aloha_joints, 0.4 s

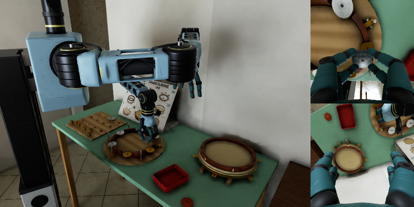R joints 92 31 -83 85 -89 98 144, 522 -128 363, 0 0 -100, 0 100 0, 112, tips 19 -66 131, 19 66 131, -19 66 131, -19 -66 131. L joints 60 15 -95 88 -119 78 8, 391 -4 93, -1 1 -100, 35 -94 -1, 21, tips 19 17 129, 19 -20 130, -19 -15 129, -19 21 130. Torso joints 863. Base. Camera 8 -817 651, 43 82 -38, 89 -46 0
[1.051, 0.255, -1.659, 1.539, -2.073, 1.361, 0.147, 0.19, 0.019, 0.017, 0.129, 0.019, -0.020, 0.130, -0.019, -0.015, 0.129, -0.019, 0.021, 0.130, 1.604, 0.542, -1.448, 1.484, -1.557, 1.713, 2.517, 1.00, 0.019, -0.066, 0.131, 0.019, 0.066, 0.131, -0.019, 0.066, 0.131, -0.019, -0.066, 0.131, 0.863, 0.000, 0.000, 0.000]

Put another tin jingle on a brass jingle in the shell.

[1.015, 0.176, -1.678, 1.410, -2.099, 1.303, 0.121, 0.06, 0.019, 0.014, 0.128, 0.020, -0.005, 0.125, -0.018, -0.009, 0.127, -0.018, 0.005, 0.124, 1.603, 0.543, -1.448, 1.485, -1.556, 1.713, 2.516, 1.00, 0.019, -0.066, 0.131, 0.019, 0.066, 0.131, -0.019, 0.066, 0.131, -0.019, -0.066, 0.131, 0.863, 0.000, 0.000, 0.000]
